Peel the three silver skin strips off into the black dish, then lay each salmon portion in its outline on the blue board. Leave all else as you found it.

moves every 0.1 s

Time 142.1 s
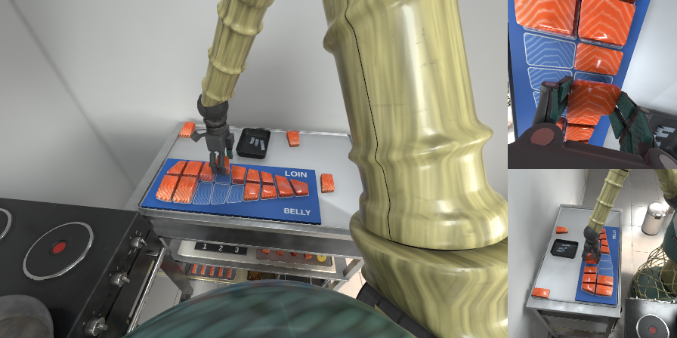C545 R471635390501600500520500598072e518477339 E477546

R497501498
hold
hold
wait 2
R501499500
hold
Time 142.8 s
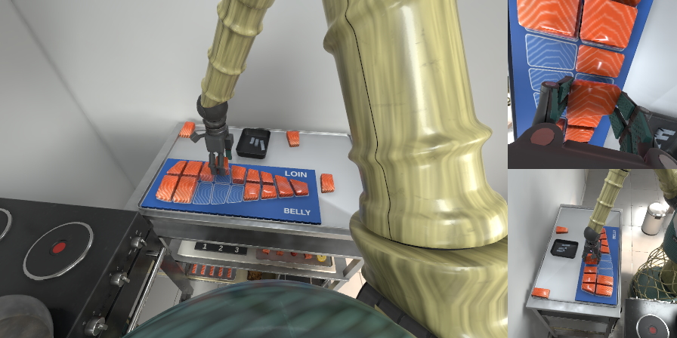C545 R471635390500600500519500598072e518477340 E477546

R501500500
hold
hold
hold
R500512500
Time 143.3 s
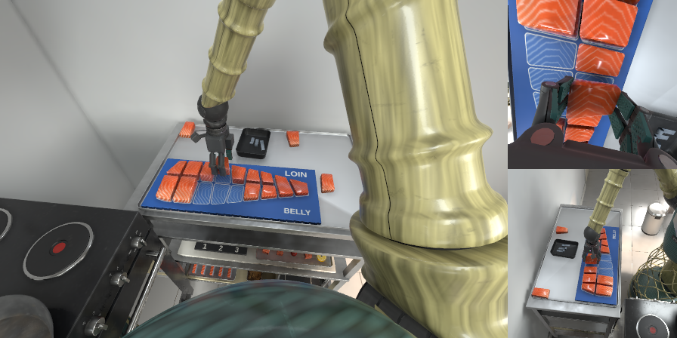C545 R471635390500600500519500598072e518477340 E477546

R501524500
R500525500
R500517500
R500509498
R500503499500500500510
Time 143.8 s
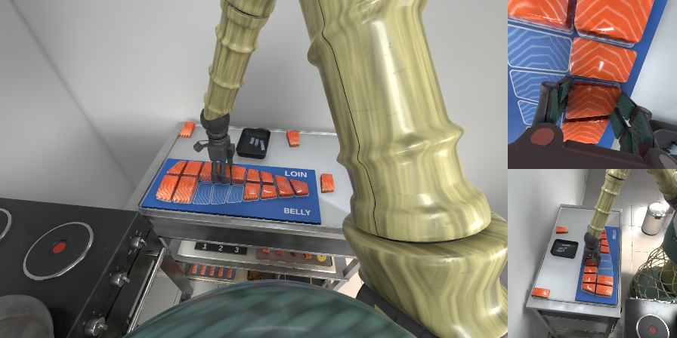C545 R471645390500600500519500598072e514483345 E477546

R501501500500500500508
hold
hold
R500497499
R499485500
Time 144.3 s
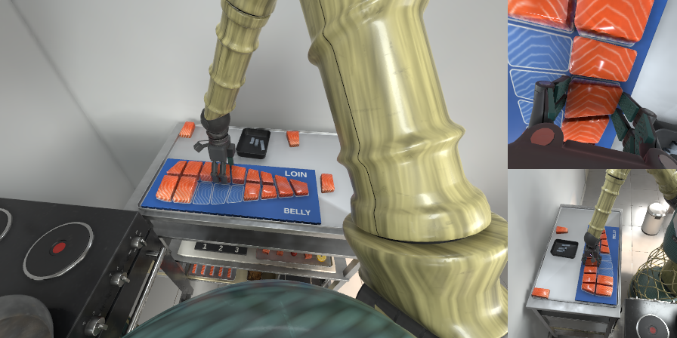C545 R472644390500600500519500598080e514483345 E477546

R501473501500502500500
R512472508500507500500
R524479517500514500500
R536488528500521500500
R545495534500526500484
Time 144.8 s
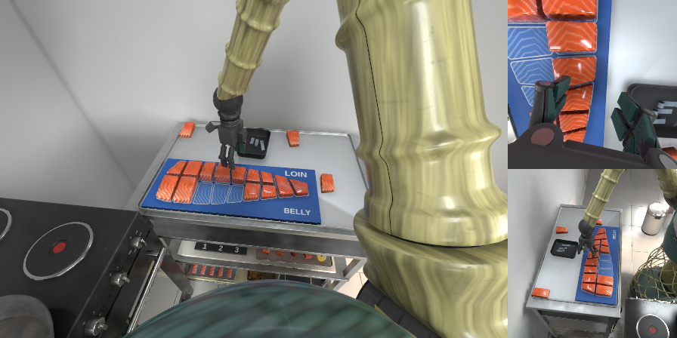C545 R484633399500600500544500590080e523477341 E477546

R549498536500527500500
R549499536500528500500
R548500535500528500500
R548500536500528499500
R549500536501528499500
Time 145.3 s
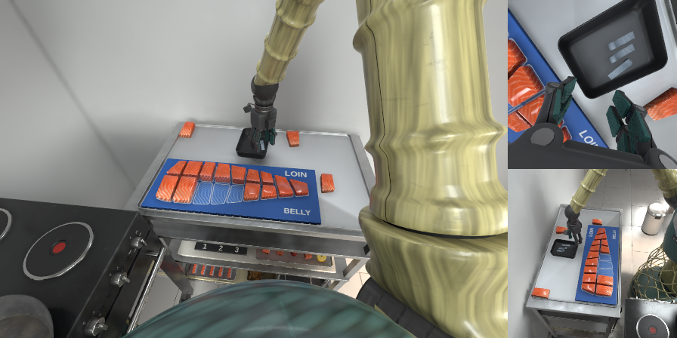C545 R511633419500600499584501555064e533480347 E477546

R549500536501528499500
R548499536501528500500
R548500536500527500500
R547502534500527499500
R542505531501525499500
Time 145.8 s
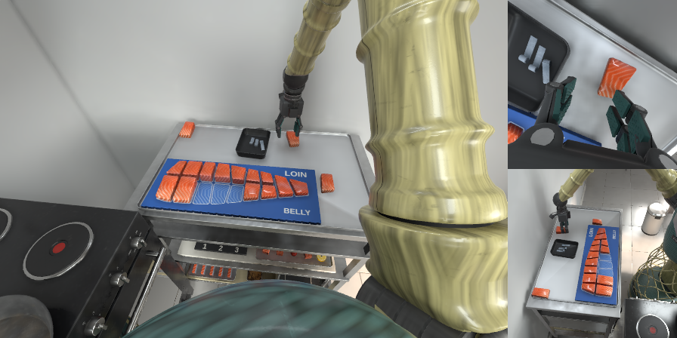C545 R538634438499600499600501505064e540487355 E477546

R529509523501517499500
R517511513501510500500
R507507505
R501502501500501499500
R499499499500500499500
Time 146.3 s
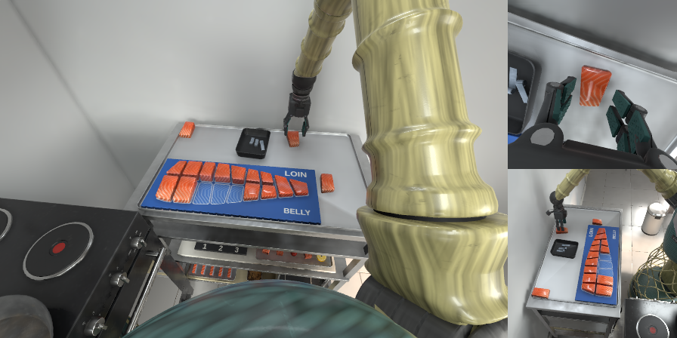C545 R545637444500600500600500491064e542492360 E477546

hold
R499502499
R499513499
R498523498
R498523499
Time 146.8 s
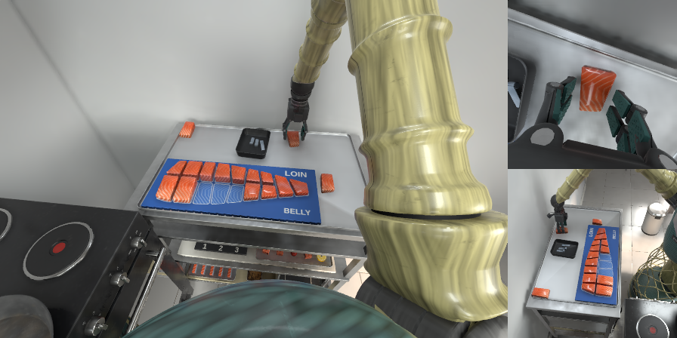C545 R544644443500600500600500491064e542495362 E477546

R499517500
R500508499
R500503499500500500483
hold
hold
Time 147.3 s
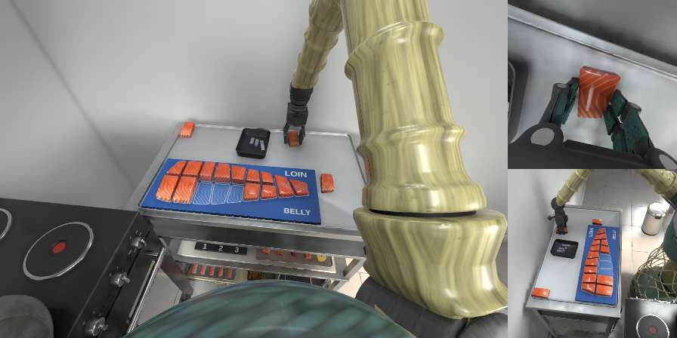C545 R544648443500600500600500491052e541498365 E477546

hold
R500497499500500500494
R500485499e497491493
R498472498
R491465491
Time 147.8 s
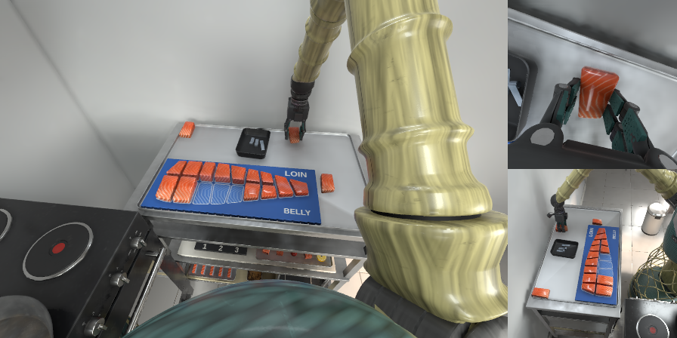C545 R544640442500600500600500491049e540494361 E477546

R483466483
R471476471500501500500
R461488460500502500500
R456496455500502500500
R455498454500502500500
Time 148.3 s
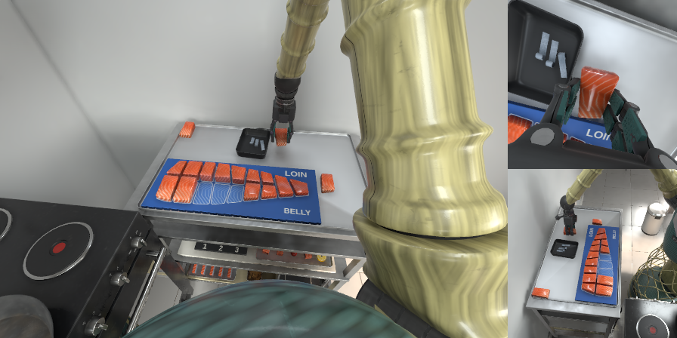C545 R525631423500600501599500489049e529481348 E477546

R456499455
R456500455499502501500
R456500455
R455500454499502500500
R455499454
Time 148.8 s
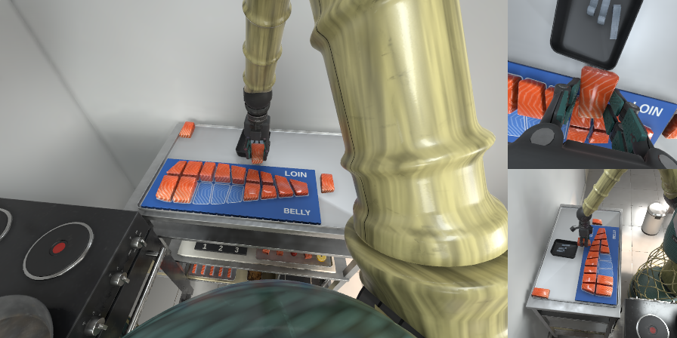C545 R501632398501600500599500485049e511474333 E477546

R455499455500501500500
R456499455500502501500
R456500455499502501500
R457501456499501501500
R459502459499501501500e482497477
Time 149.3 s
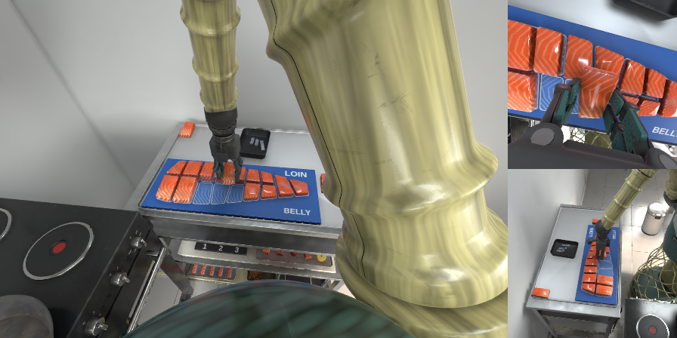C545 R477632374500600501598500483049e495471315 E477546

R469505469e490499488
R481507482500501501500e497501499
R491505492e502501504
Re503500503
hold
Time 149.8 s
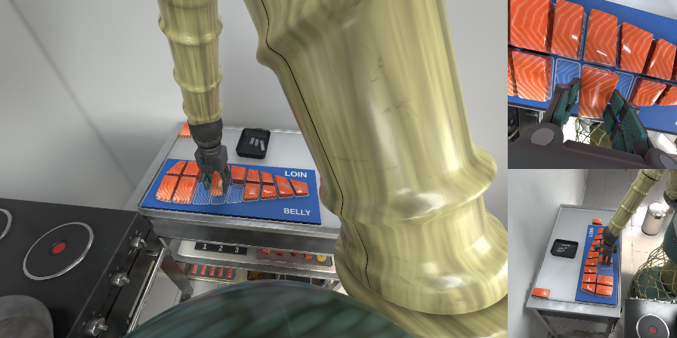C545 R469634366500600500598500481049e492471312 E477546

hold
R499512499
R499525499500499500500
R499525499
R500517500
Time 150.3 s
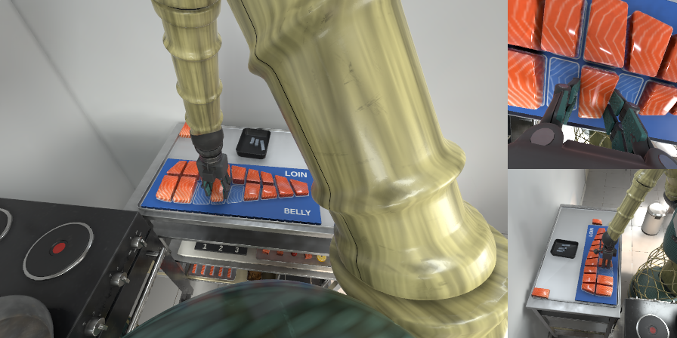C545 R469643366500600500598500482049e490475318 E477546

R501508499
R500503499500500500511
hold
hold
hold
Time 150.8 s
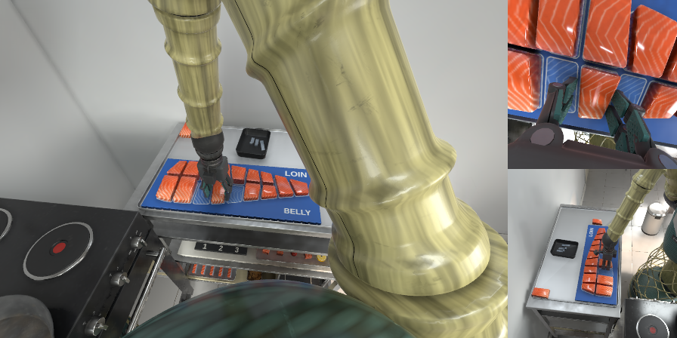C545 R469645366500600500598500482060e489477320 E477546

R500497500
R500485500
R503474500500499500500
R517474501500492500500
R534481504500483500500
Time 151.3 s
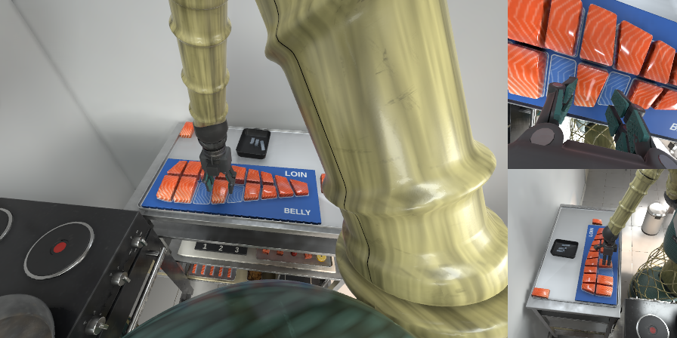C545 R475635367500600500600500491060e495471316 E477546

R551490507500475499500
R561497508500470499526
R564499508500468500500
R565499508499468499500
R566500509500468499500
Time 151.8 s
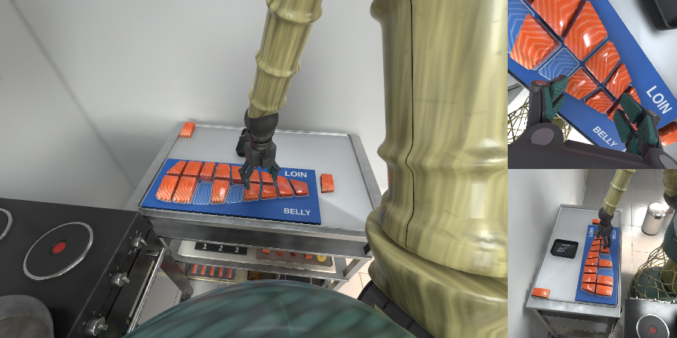C545 R508633371499600500588501547086e526465326 E477546

R565501508500467499500
R565500508500467499500
R565499508500468499500
R565500508500468498500
R565501509501468498500
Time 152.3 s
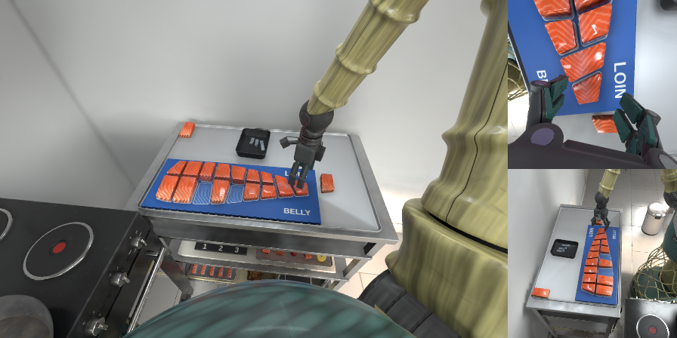C545 R544633376499600500544501590086e565466329 E477546

R564503508501468499500
R560506507500470499500
R543512506500479499500
R523514504500489498500
R509509502500495498500
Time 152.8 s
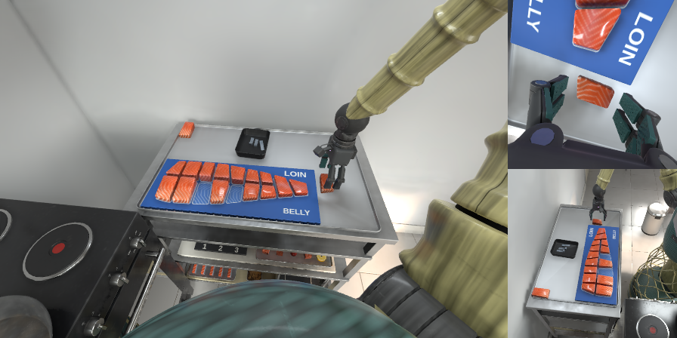C545 R566639378499600499505501600086e593474328 E477546

hold
hold
hold
hold
hold
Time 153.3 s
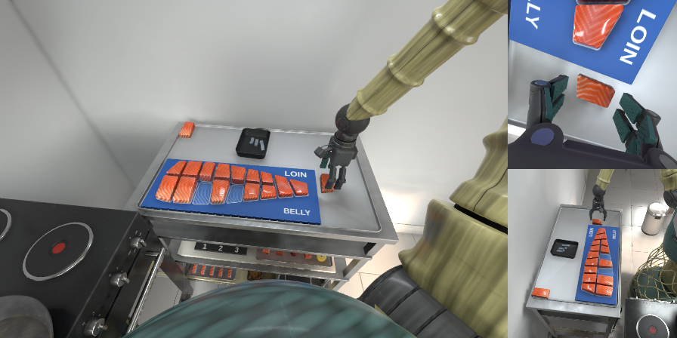C545 R567639378500600500505500600086e593474328 E477546

R499499500
R499499500
hold
R499500500
hold
hold
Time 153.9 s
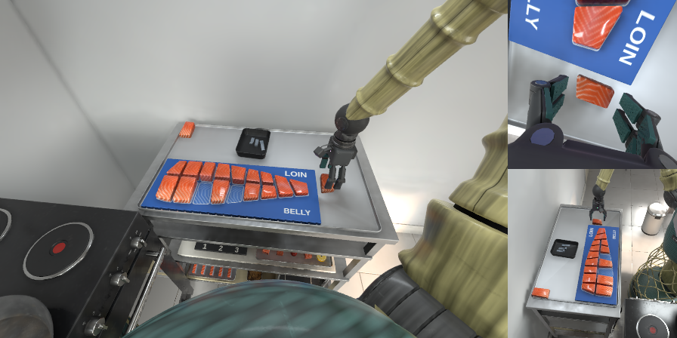C545 R567639379500600500505500600086e593474329 E477546

R501507501500502500500
R502515502500504500500
R502518502
R500515501
R500511499501500500500
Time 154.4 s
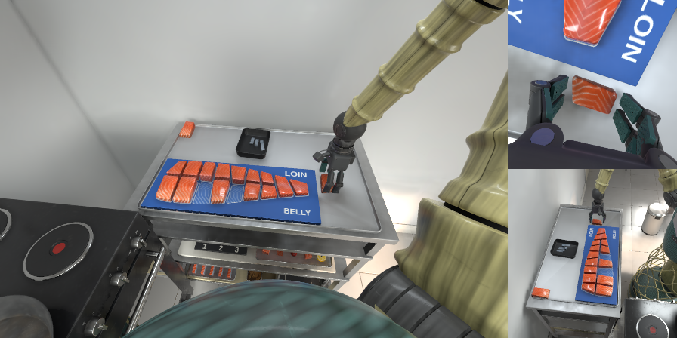C545 R568646379500600499508501600086e590477335 E477546

R500508499
R499505500
R499502500500500500482
hold
hold
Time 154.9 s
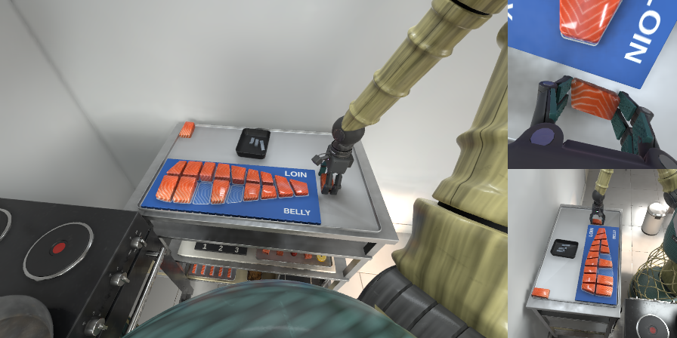C545 R568648379500600500508500600074e588479338 E477546

hold
R500497500500500500494
R500482500
R497466499e516483469
R483463496500500500507e505482471
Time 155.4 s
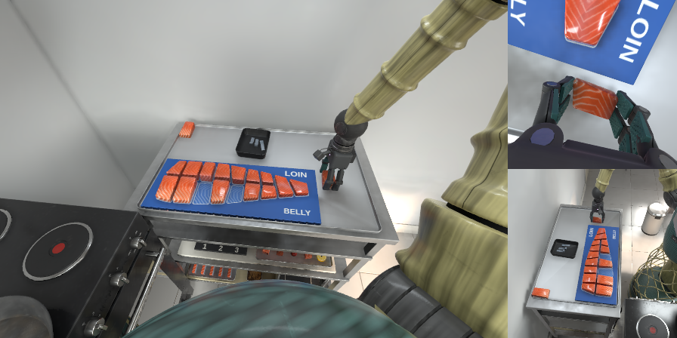C545 R567641379500600500508500600069e591475330 E477546

R467471493e487483482
R450484492e467486497
R439494491500501500500e455490507
R435498489500501500500
R435499488
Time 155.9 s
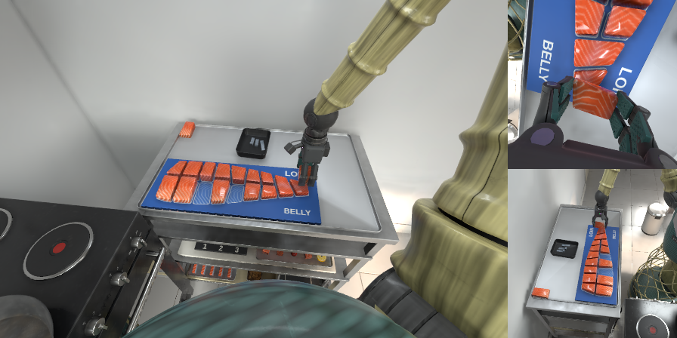C545 R540632375501600500509500600070e571467329 E477546

R435500489
R434500489
R434500489500501501500
R435500489
R436501488
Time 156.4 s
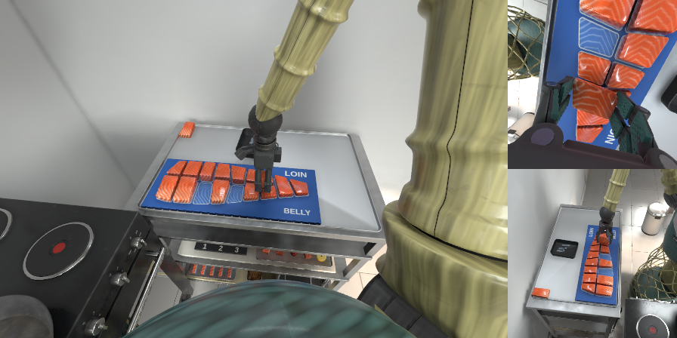C545 R505632369502600501510499599070e542466331 E477546

R440502490
R454505492499501502500
R470507495
R486505498
hold
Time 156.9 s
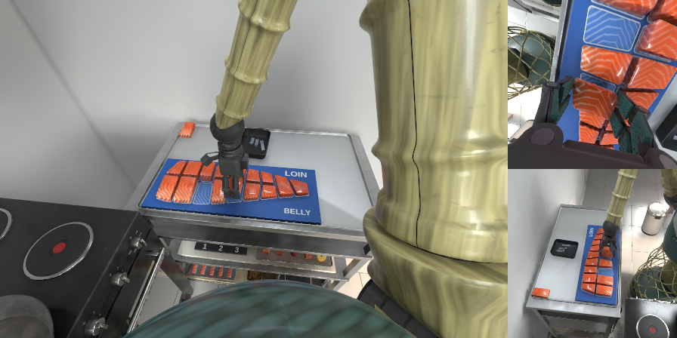C545 R484635365500600500511500599070e526469332 E477546

R500500500
hold
hold
hold
hold
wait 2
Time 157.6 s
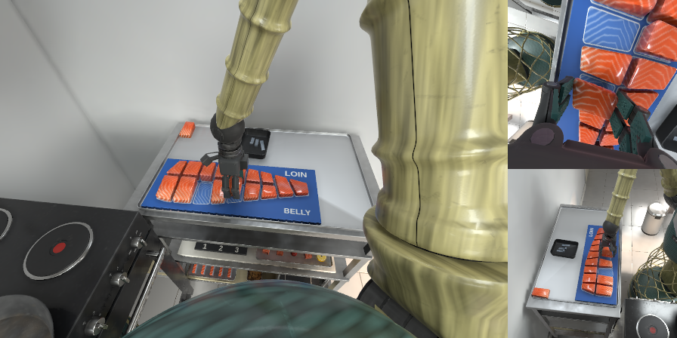C545 R483635365500600500511500599070e527469332 E477546

R500505500501499500500
R500510500501498500500
R500516500
R500519500
R500517500
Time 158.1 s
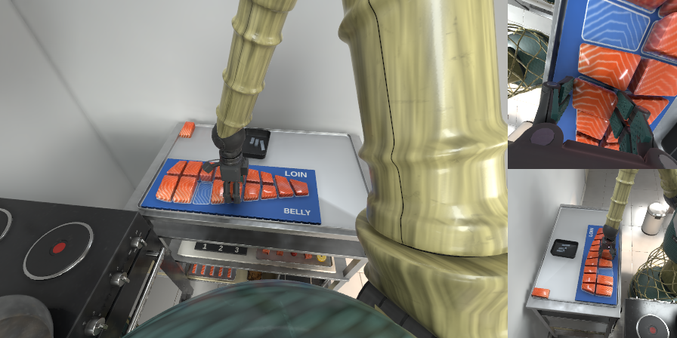C545 R484643365500600500509500600070e521473335 E477546

R500512500
R500506500
R500502499500500500510
R500501499500500500507
hold
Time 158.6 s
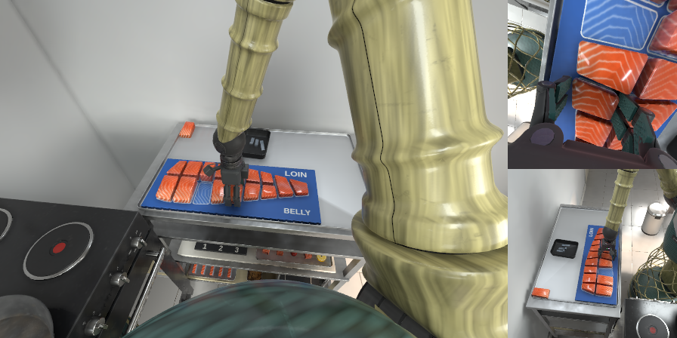C545 R484645365500600500509500600077e519475337 E477546

hold
R500497500
R500485500
R500475497500499500500
R500482485500496500500
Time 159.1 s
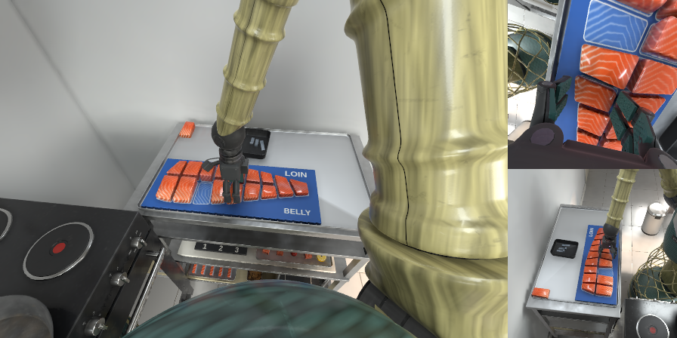C545 R483638364499600501508499600077e523471334 E477546

R501495472500493499500
R501502464500491499500
R501504459499490500500
R502505464499491500500
R502508473500492500500
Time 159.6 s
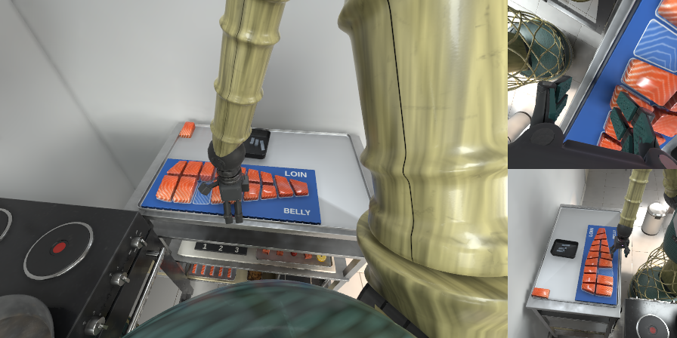C545 R484640345500600501491499600077e516467326 E477546

R500514486
R499517496
R501512506499500500500
R502504511
R502500508
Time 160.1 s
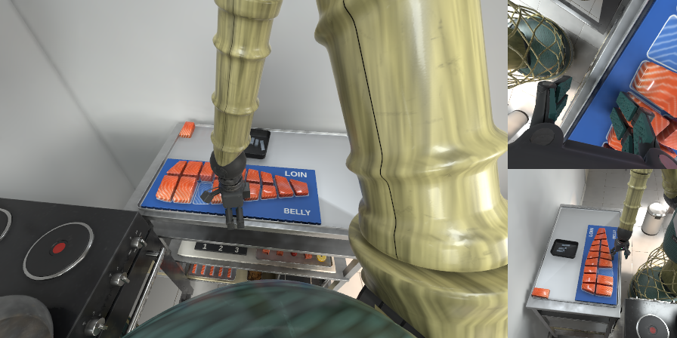C545 R485646345500600500489500599077e511471328 E477546

hold
hold
hold
R500485499
R498471500
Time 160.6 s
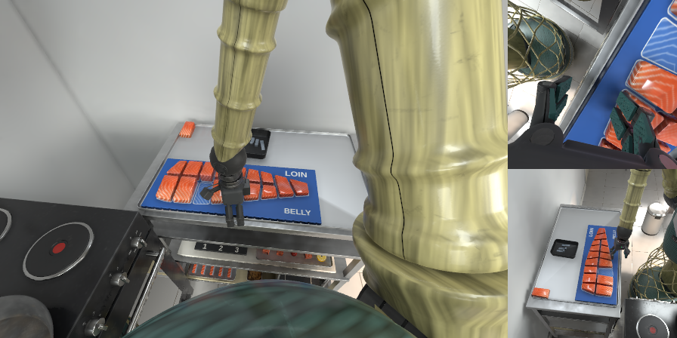C545 R485641345500600500489500599077e514469327 E477546

R493472510500501500500
R486482525
R478492542500502500500
R472497552500503500522
R471499553500503500500
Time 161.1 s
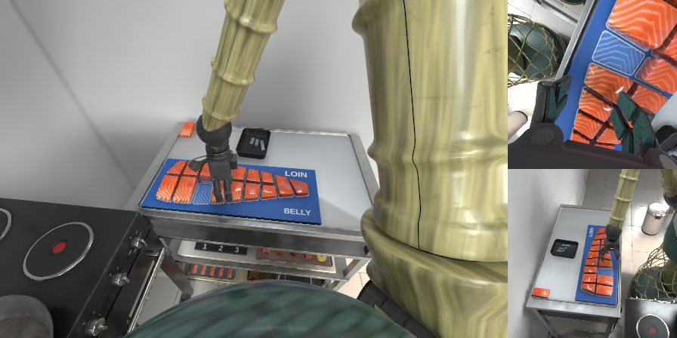C545 R474634365500600500493500600081e524470332 E477546

R471499554500503500500
R471500554
R471501554501502500500
R471500554501503501500
R471500554501503501500
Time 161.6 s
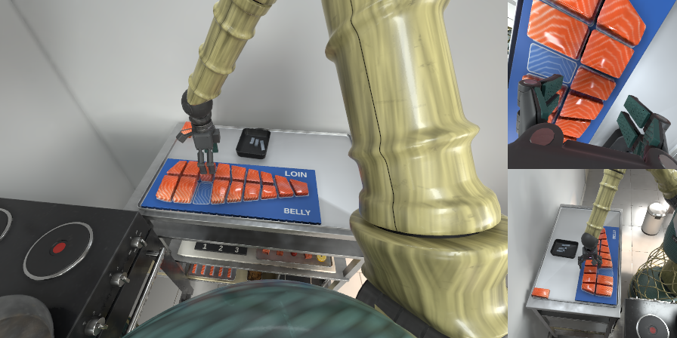C545 R459634395500600499498501600099e522483347 E477546

R472500554501503500500e490528524
R471500554501503500500
R470500555501503501500
R470500554501503501500
R471501553501502500500
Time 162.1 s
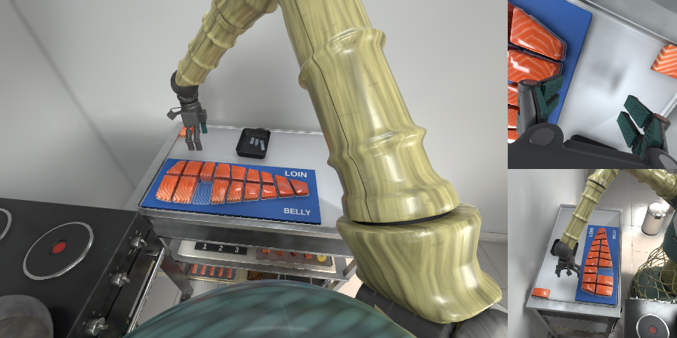C545 R443633426500600499503501600099e515500360 E477546

R470501554501502500500
R470500554502503500500
R470501553502503500500
R472504550501502501500
R474508546501502501500
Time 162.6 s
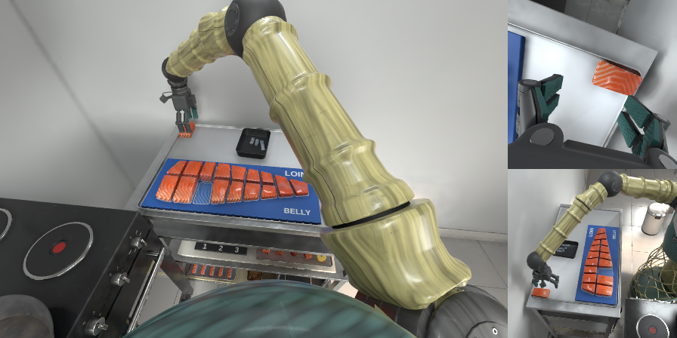C545 R428635455500600499508501600099e502526370 E477546

R481513533
R488516518502501500500
R494510507
R498503502
hold
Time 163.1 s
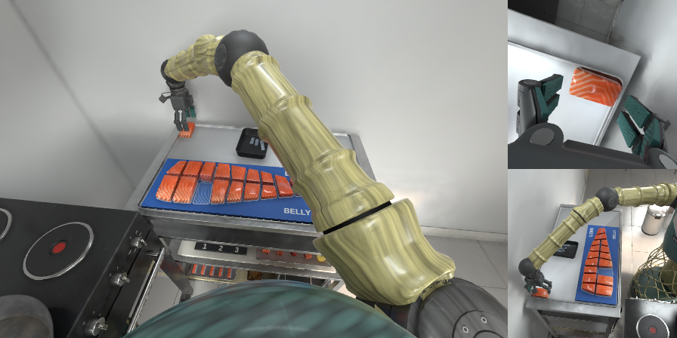C545 R424640462500600500510500600099e494542373 E477546

hold
hold
hold
R497498500500500500460
R494496501500500500460
R495499501500500500460
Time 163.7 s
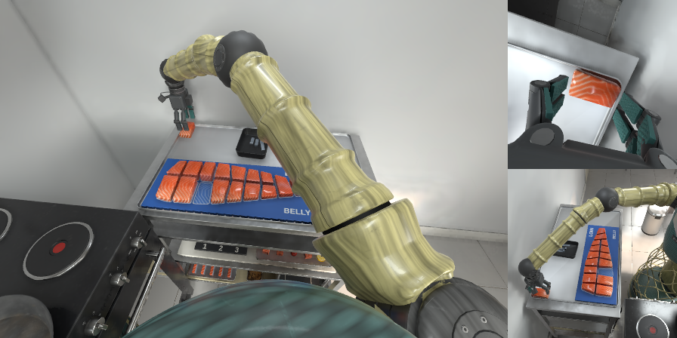C545 R423639462500600500510500600075e494542373 E477546

R498503500500500500460
R500507499500500500460
R500509500500500500466
R500509500
R500507500
